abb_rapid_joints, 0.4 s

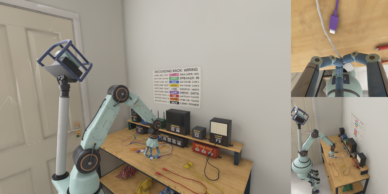R joints 11 19 111 7 49 115, 389 -69 40, -13 8 -99, -66 -75 3, 5, tips 0 1 130, 15 8 131, -11 6 130. Torso joints 233. Base. Camera -327 -722 628, 72 68 -15, 68 -73 -5
MoveAbsJ [11.5,18.9,111.2,6.5,48.8,115.2], vmax, fine, tool0;
g_MoveTo 4.9;
Set_thumb [0.0,0.9,130.5];
Set_index [15.4,8.3,130.8];
Set_middle [-11.3,6.1,130.0];
Set_torso [232.6];
Set_base [0.0,0.0,0.0];

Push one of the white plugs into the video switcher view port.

MoveAbsJ [11.5,19.6,111.3,6.6,48.2,115.1], vmax, fine, tool0;
g_MoveTo 0.0;
Set_thumb [0.0,4.9,128.4];
Set_index [9.5,5.4,127.6];
Set_middle [-6.3,4.1,128.0];
Set_base [0.0,-0.1,0.0];
